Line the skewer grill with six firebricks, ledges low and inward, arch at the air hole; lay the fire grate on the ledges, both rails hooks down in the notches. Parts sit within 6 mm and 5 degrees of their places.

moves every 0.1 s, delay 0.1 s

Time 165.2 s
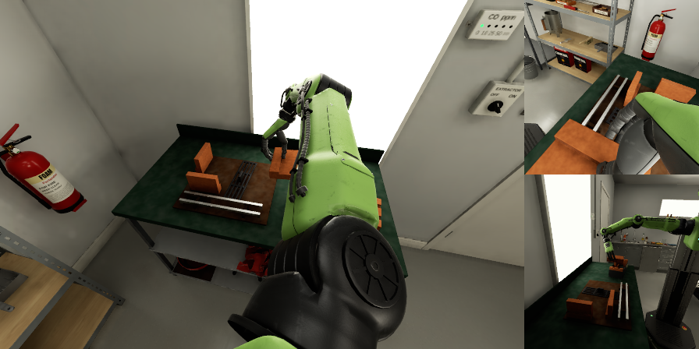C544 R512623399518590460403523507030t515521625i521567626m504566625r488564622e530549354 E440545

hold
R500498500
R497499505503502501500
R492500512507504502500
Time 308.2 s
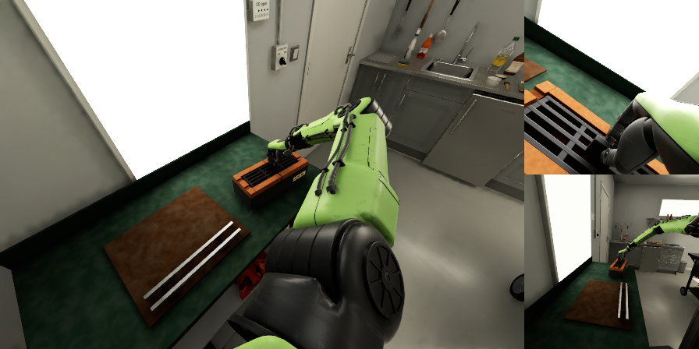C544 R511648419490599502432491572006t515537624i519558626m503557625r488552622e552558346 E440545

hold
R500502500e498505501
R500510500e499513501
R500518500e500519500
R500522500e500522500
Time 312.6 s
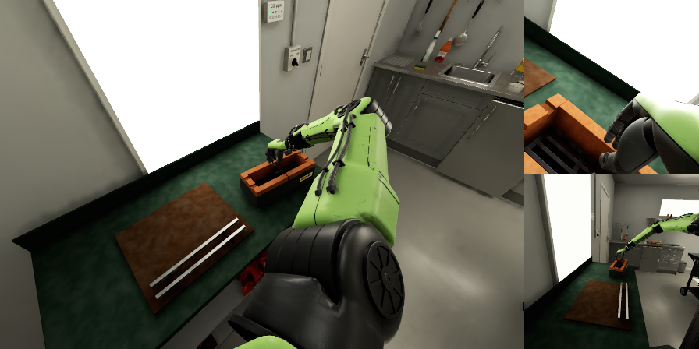C544 R512648419490599502432491573015t516533625i521563626m504562626r488562622e553558346 E440545

R499499499 B462498563
R500500500 B464498561
B468498553
B476499539
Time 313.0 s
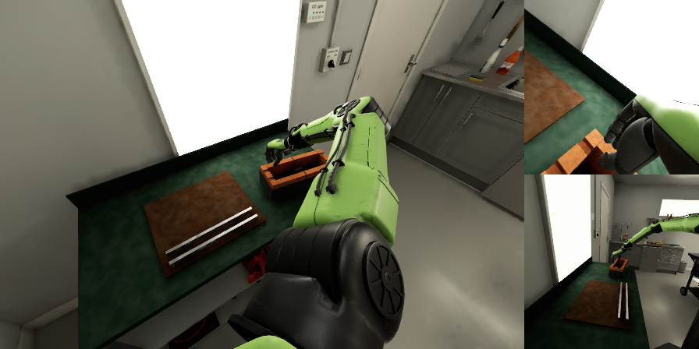C544 R511647419490599503432491572015t516533625i521563626m504562626r488562622e552558347 E440545

R500500501 B487500521
R501501501
hold
hold
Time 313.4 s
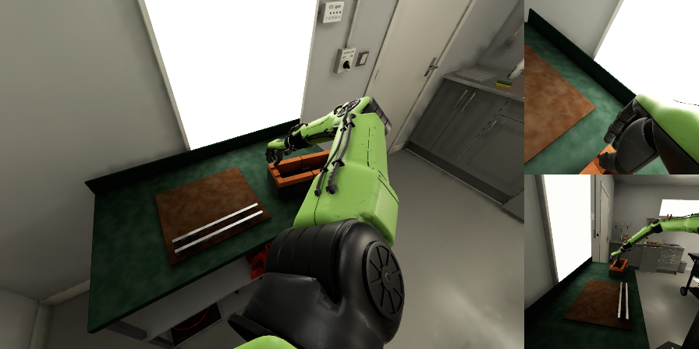C544 R511648419490599503432491573015t516533625i521563626m504562626r488562622e551558347 E440545

R500500500
R501499499
hold
hold
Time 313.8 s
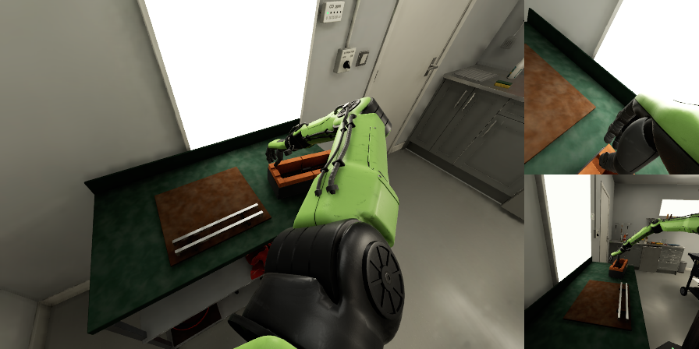C544 R511648419490599503432491573015t516533625i521563626m504562626r488562622e551558347 E440545

hold
R489499498t499492500i500505500m500506500r500507500
R478497494499501500500
R464496490r500506500
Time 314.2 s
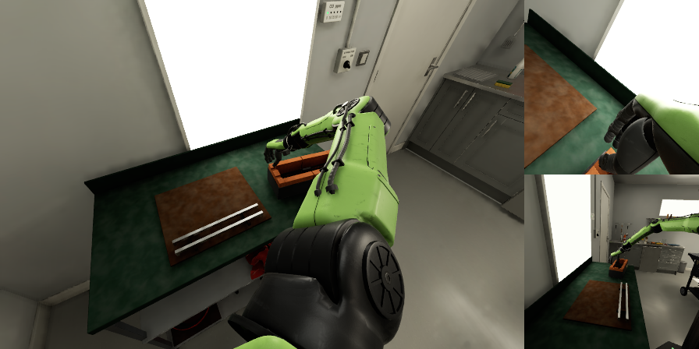C544 R508647418490599502432491573021t515529625i521565626m504566626r488565622e551558347 E440545

R453495485498502499500
R450496480498502499500
R452497476498502500500
R455498472498502500500
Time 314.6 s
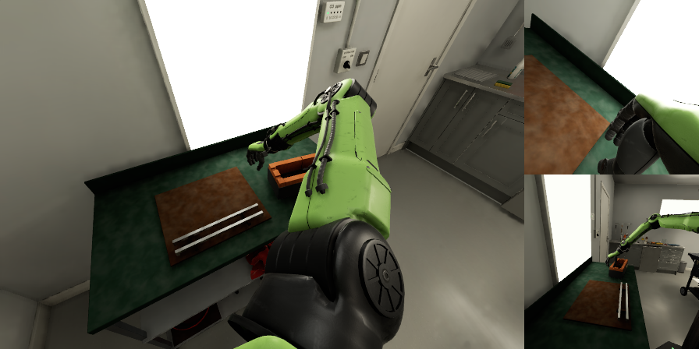C544 R489646411491600500434494575028t515525624i521568626m504568626r488569622e543551351 E440545

R458499468499502500500
R461501465499502500500
R463501461498502500500
R467502458498502500500
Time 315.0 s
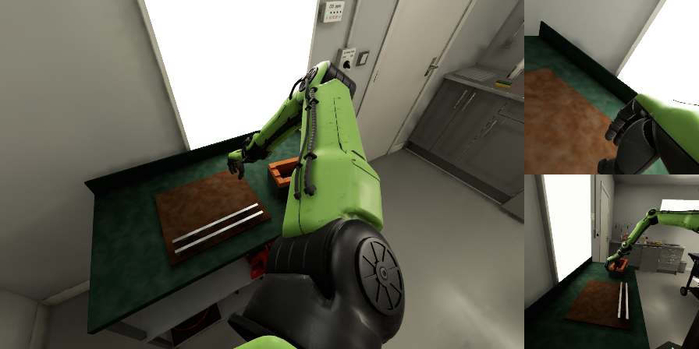C544 R471646397491600498436496577028t515525625i521568626m504568626r488569622e531543353 E440545

R471502456498502500500
R476502454497502500500
R479502453
R485501458498501500500
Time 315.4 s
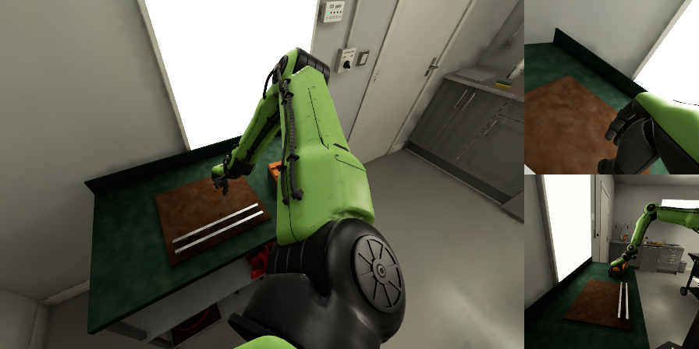C544 R459647378491599495439498579028t515525625i521568626m504568626r488569622e517538354 E440545

R489500465498501500500
R494500474498501500500
R497500482
R499500491
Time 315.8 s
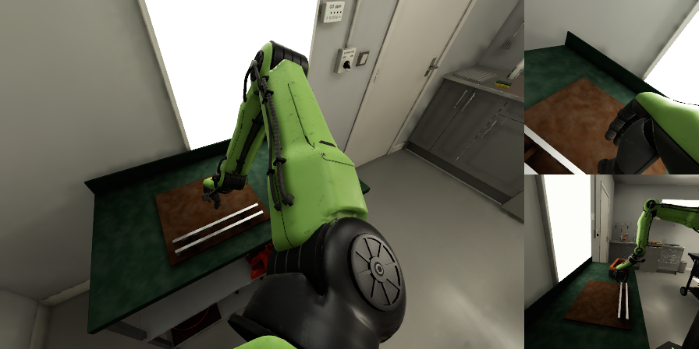C544 R455648364490599493440500580028t515525625i521568626m504568626r488569622e507535353 E440545

hold
hold
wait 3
R500503500e500504500
R500510500e500511500
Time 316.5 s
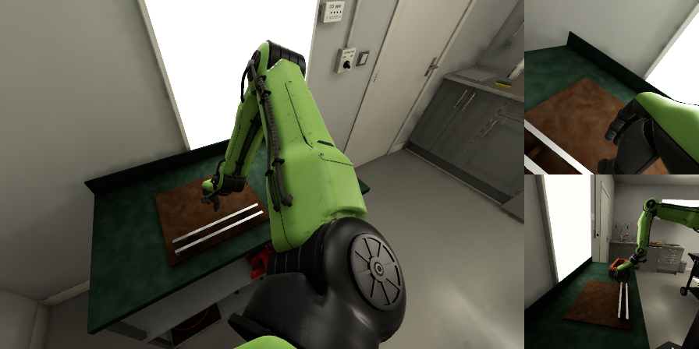C544 R455648362490599493440500580028t515525625i521568626m504568626r488569622e505534352 E440545

R500518500e498517500
R499525500e493521499
R499528500e491523499
R500526499500500501500e496523500
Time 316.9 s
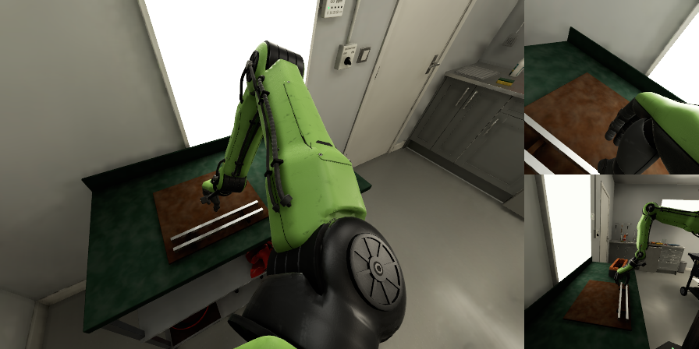C544 R455648362491599493440500580028t515525625i521568626m504568626r488569622e504534352 E440545

R500523499e500522500
R500522500e500522500
R500522500e501522500
R500523500e499522500
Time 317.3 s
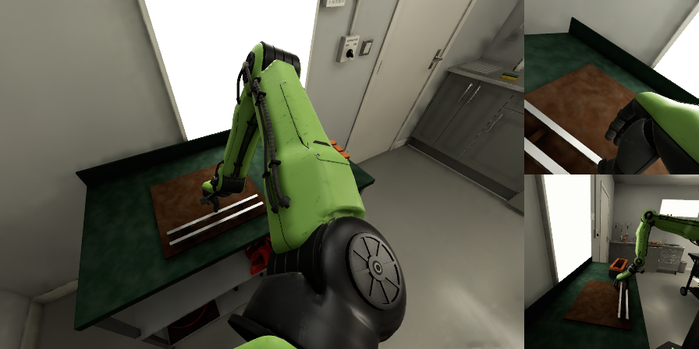C544 R454649362491599493440501580028t515525625i521568626m504568626r488569622e503535352 E440545

R500523500e500522500
R500520500e504521500
R500514500e509518501
R501507499e506510501
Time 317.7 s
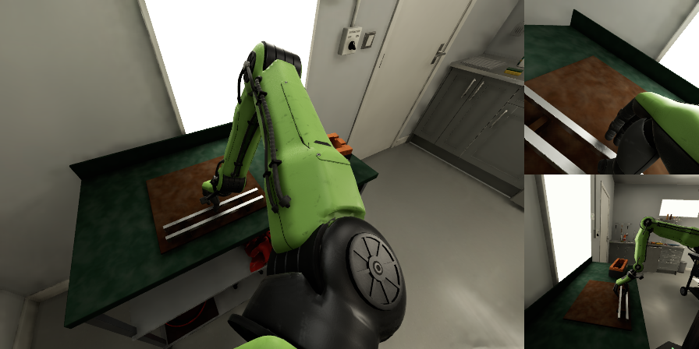C544 R455648362491599493440500580028t515525625i521568626m504568626r488569622e504534352 E440545

hold
hold
hold
hold
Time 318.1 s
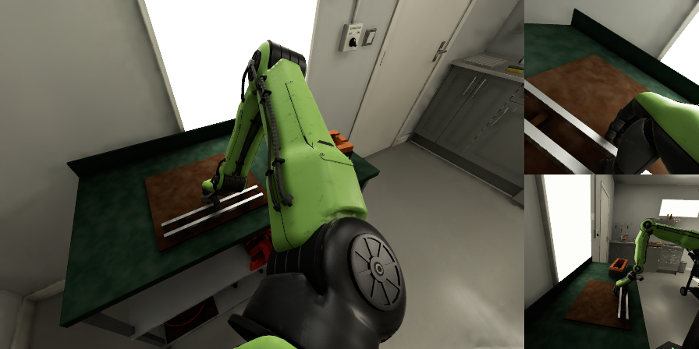C544 R455648362490599493440500580028t515525625i521568626m504568626r488569622e506534352 E440545

Rt500504500i500496500m500497500r500497500
Rt500506500i500493500m500494500r500495500
R499500500t500506500r500495500
Rt500505500i500493500m500494500r500495500
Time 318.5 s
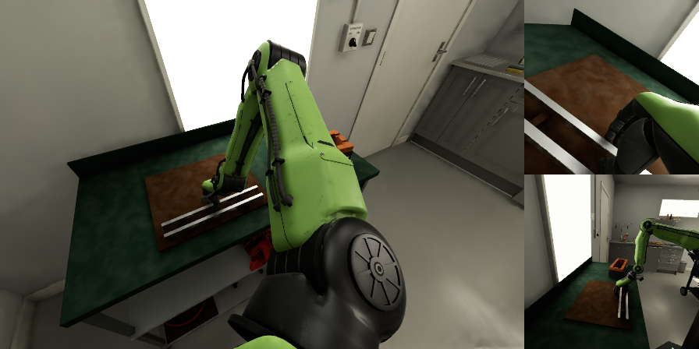C544 R455648362490599493440500580022t515528625i521564626m504566626r488566622e505534352 E440545

R500500500t500505500i500493500m500494500r500495500
Rt500505500i500498500m500494500r500495500
Rt500505500i500499499m500494500r500495500
Rt500500499m500494500r500495500
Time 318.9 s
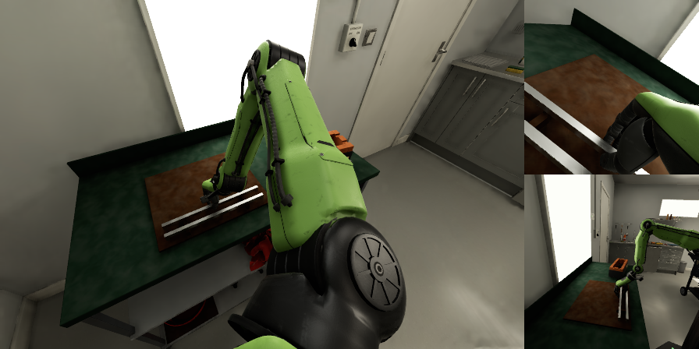C544 R455648362490599493440500580010t515534625i521559627m504558626r488560622e505534352 E440545

Rt500507497i500491497m500497498r500492500
Rt501516494i499487496m500496496
Rt503525491i499484495m500494496
Ri499486495r501496498
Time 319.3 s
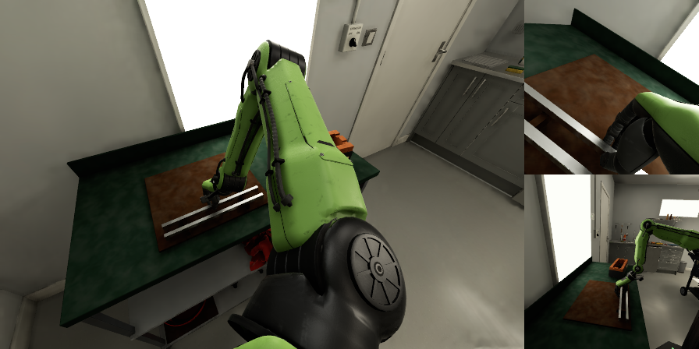C544 R455648362490599493440500580008t515534624i521557625m504556625r487553622e505534352 E440545

Rm500495498r501495498
hold
hold
hold
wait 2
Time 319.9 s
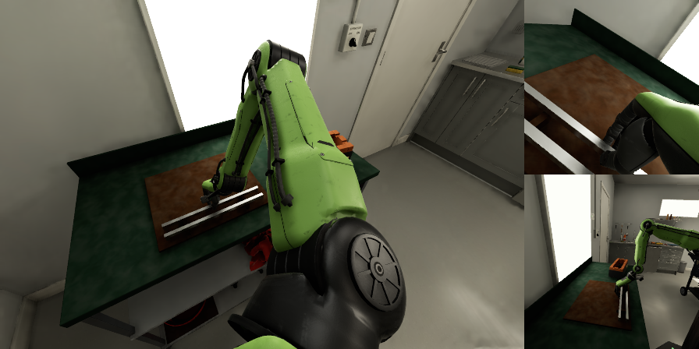C544 R455648362490599493440500580007t516535625i521557626m504555625r488553622e506534352 E440545

hold
hold
Ri499490497
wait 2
Rt502524491i500489496r501495497
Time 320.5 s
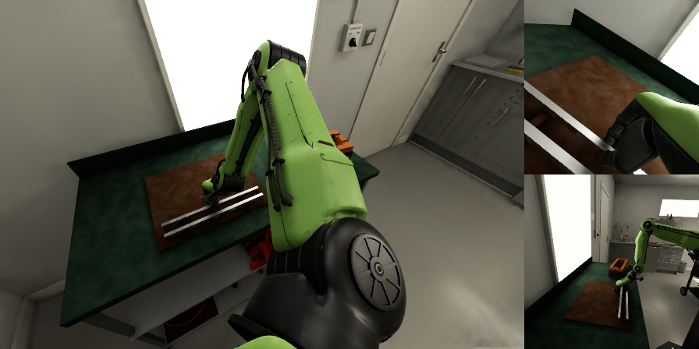C544 R455648362490599493440500580007t516535625i521558626m504556625r487553623e506534352 E440545

Rt501523491
hold
hold
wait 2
R500499500
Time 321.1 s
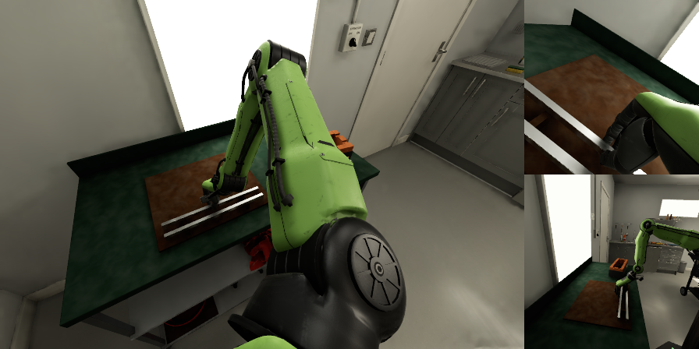C544 R455648362490599493440500580007t516535625i522558626m504556625r488553622e506534352 E440545

R500494500e499493500
R500486500e498485500
R500478499e500479500
R500471499e507477500
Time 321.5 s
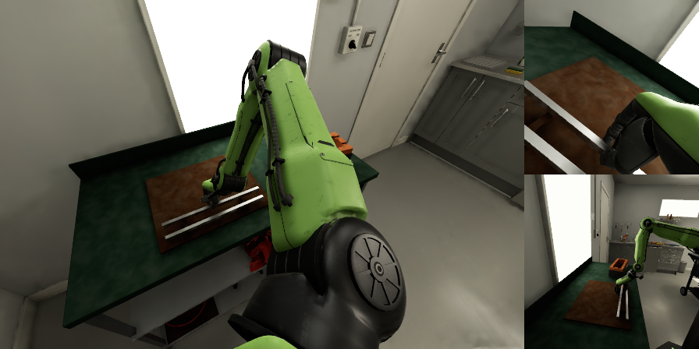C544 R455648362490599493440500580007t516535625i522558626m504556625r488552622e506535352 E440545

R500469499e510476501
R500472499e506477500
R500475500e502478500
R499476500e501478500
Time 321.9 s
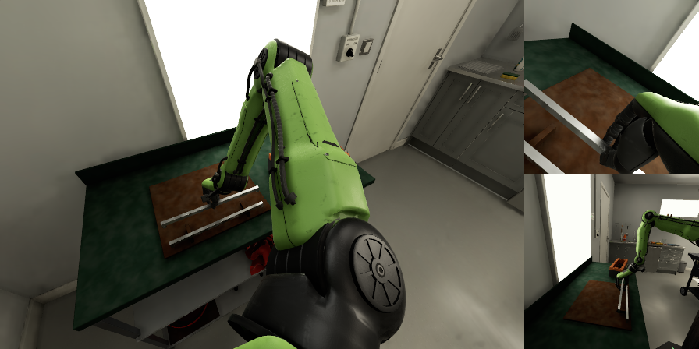C544 R454646362489599493440499580007t516535625i522558626m504556625r488552622e508535352 E440545

R500477499e499478500
R500477499e499478500
R500476499e501478500
R500478500e498478500
